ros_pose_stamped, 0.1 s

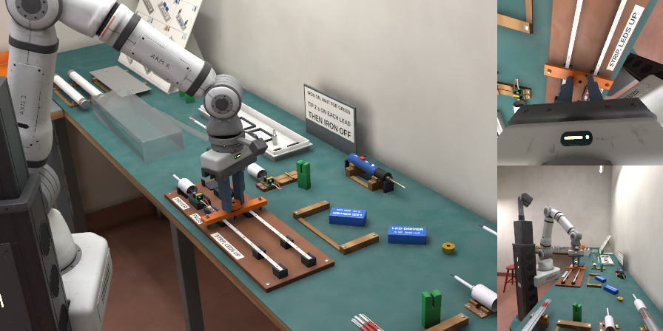R 25 -412 50, 0 1 -100, -72 69 0, 26. Base. Camera -1293 -430 761, 90 -1 -43, -5 -100 -8
pose: {position: {x: 0.0248, y: -0.4118, z: 0.0503}, orientation: {x: -0.394, y: 0.919, z: 0.003, w: 0.002}}
gripper: {position: 0.0263}
base: {forward: 0.0000, left: 0.0000, turn_left: 0.000}

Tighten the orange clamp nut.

pose: {position: {x: 0.0246, y: -0.4117, z: 0.0512}, orientation: {x: -0.173, y: 0.985, z: 0.006, w: 0.000}}
gripper: {position: 0.0003}
base: {forward: -0.0001, left: 0.0000, turn_left: 0.000}
